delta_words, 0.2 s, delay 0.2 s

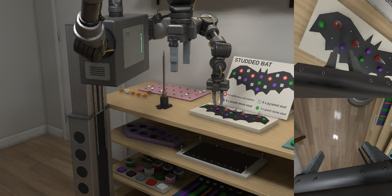R 97 228 1095, 0 100 0, 38 0 92, 110. L 366 597 1863, 7 99 13, 90 0 -43, 27. Base. Camera 679, -1 29 96, 100 2 0

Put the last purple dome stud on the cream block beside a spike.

R right 0 L right 2 near 3 tipaway 4 ccw 17 tipright 1 B500500500
